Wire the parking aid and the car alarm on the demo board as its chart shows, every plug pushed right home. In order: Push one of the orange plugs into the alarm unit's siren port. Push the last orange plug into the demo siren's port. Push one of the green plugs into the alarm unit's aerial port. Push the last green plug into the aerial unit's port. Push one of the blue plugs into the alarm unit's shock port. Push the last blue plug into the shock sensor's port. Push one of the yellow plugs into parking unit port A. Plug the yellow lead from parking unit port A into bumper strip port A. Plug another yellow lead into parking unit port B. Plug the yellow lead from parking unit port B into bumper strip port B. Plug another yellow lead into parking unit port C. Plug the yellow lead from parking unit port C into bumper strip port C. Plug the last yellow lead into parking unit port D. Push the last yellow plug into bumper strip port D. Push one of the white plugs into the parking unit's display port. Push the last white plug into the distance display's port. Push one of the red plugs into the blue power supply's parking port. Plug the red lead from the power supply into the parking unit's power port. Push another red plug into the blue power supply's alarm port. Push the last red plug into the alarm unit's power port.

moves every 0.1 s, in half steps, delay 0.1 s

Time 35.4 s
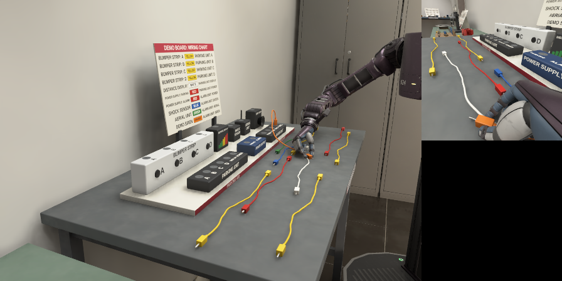C515 R587591558521579442405502468004t513527605i513551607m506536562r491534555l482533550e636550647

R504504499t501511497i502489496m500500499r500500499l501500498
Rt501515496i502486495m500500497r500500497
Ri502486495l501500498
Rt501514496m500500497r500500498l501500498
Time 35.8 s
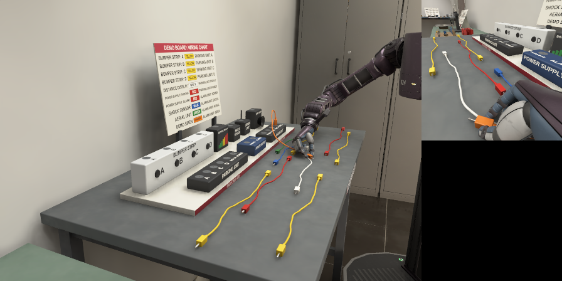C515 R587592558521579442405502468002t513527605i514549606m506536562r491534555l482533549e636550647

Rm500500497r500500498l500500498
Ri503485495r500500498l500500498
Rm500500497r500500498l500500498
hold
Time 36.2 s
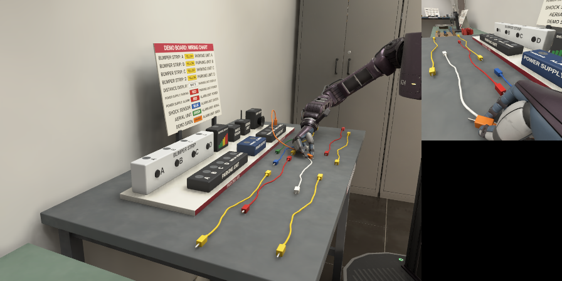C515 R587592558521579442405502468002t513528605i515549606m506536557r491534551l482533546e636550647

Rt501514495i501485494m500500497r500501498l500501498
hold
hold
R503478499m500501499r500501498l500501499
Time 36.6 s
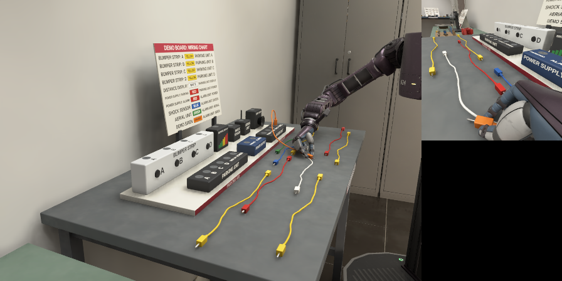C515 R587592558521579442405502468002t513528605i515549606m506536554r492535549l482534544e636550647

R502450501504502499500
R499420502515506501500e475464506
R498404508528510499500
R487402527536512499500
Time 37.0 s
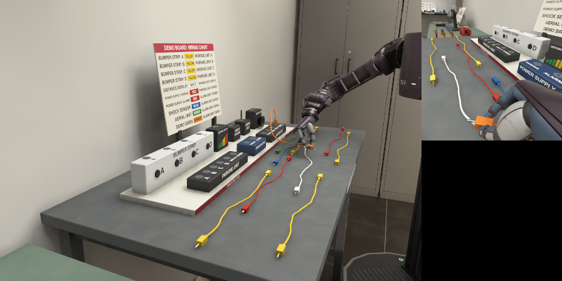C515 R587580559520583447404505471002t512528604i515548606m506537553r492535547l482535543e634547648

R478412548537514497500
R469426568534512499500e468422519
R466438579534512499500e475402532
R463448587534510500500e483396532
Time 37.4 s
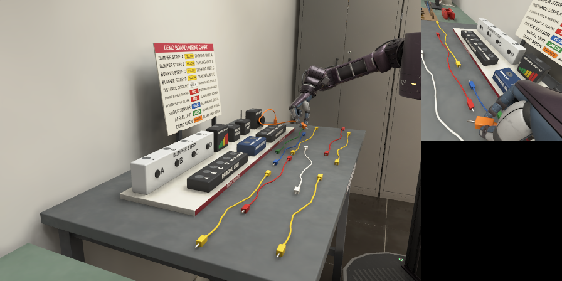C515 R583565569517592465402511481002t512528604i515548606m506537553r492535547l482535543e626533650

R464452585532510500500e493402529
R471462570528510499500e495424515
R476470553527510496500e491440501
R480476542527510496500e490448497
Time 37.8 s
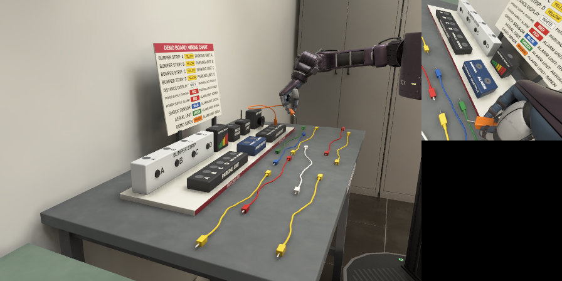C515 R575555588516598487401515493002t511528604i515548606m506537553r492535547l482535543e624514655

R480476542527510496500e490448492
R472472560530512497500
R463470581536514499500
R460474590539514498500e499424491
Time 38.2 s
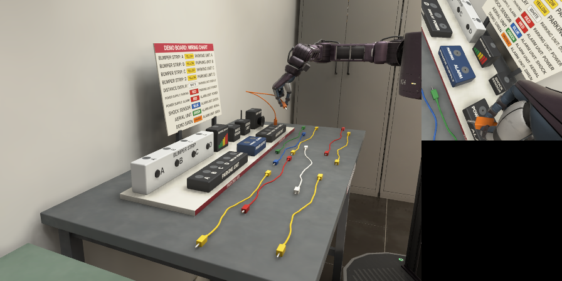C515 R569550600518598505402518504002t511528604i515548606m506537553r492535547l482535543e622504654

R457476593539514498500e499422485
R458482591538514500500e496440480
R455490593538512500500e492454474
R456496595538512500500e489460469
